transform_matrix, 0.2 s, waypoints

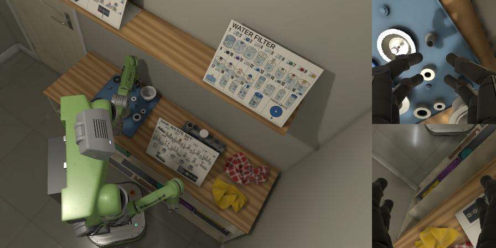R 362 -139 191, 0 0 -100, 0 100 0, 126, tips 18 -74 147, 18 74 147, -18 74 147, -18 -74 147. L 252 710 98, 0 -2 -100, 99 14 -1, 32, tips 19 24 147, 18 -24 147, -18 -24 147, -18 24 147. Base. Camera 192 -468 1775, 19 43 -88, 97 -20 12
right matrix: -1.000 0.000 -0.001 0.362 0.000 1.000 -0.001 -0.139 0.001 -0.001 -1.000 0.191; gripper: 0.126; thumb: 0.018 -0.074 0.147; index: 0.018 0.074 0.147; middle: -0.018 0.074 0.147; ring: -0.018 -0.074 0.147
left matrix: -0.141 0.990 -0.003 0.252 0.990 0.141 -0.016 0.710 -0.015 -0.006 -1.000 0.098; gripper: 0.032; thumb: 0.019 0.024 0.147; index: 0.018 -0.024 0.147; middle: -0.018 -0.024 0.147; ring: -0.018 0.024 0.147
base: 0.000 0.000 0.000

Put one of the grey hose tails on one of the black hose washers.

right matrix: -1.000 0.000 -0.001 0.362 0.000 1.000 -0.002 -0.140 0.001 -0.002 -1.000 0.191
left matrix: -0.138 0.990 -0.003 0.247 0.990 0.138 -0.004 0.717 -0.004 -0.004 -1.000 0.077
